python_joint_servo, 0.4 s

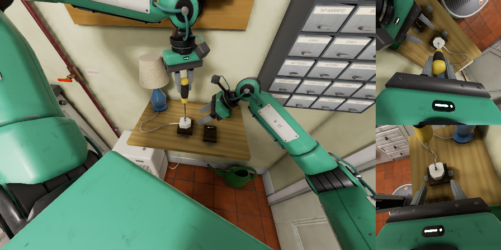R joints 65 6 -59 96 -93 80 -29, 490 179 954, -22 65 -72, 95 33 0, 63. L joints -27 136 44 117 -51 78 102, 466 246 1086, 0 0 -100, -78 62 0, 28. Torso joints 541. Camera 124 40 1330, 58 32 -75, 49 -87 0
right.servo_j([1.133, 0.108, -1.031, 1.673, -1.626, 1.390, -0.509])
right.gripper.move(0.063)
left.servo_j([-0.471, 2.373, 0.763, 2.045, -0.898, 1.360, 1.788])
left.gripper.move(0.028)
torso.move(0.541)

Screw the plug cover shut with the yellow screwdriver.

right.servo_j([1.131, 0.108, -1.032, 1.670, -1.627, 1.389, -0.512])
left.servo_j([-0.533, 2.336, 0.820, 2.055, -0.945, 1.380, 1.470])
left.gripper.move(0.000)
torso.move(0.542)
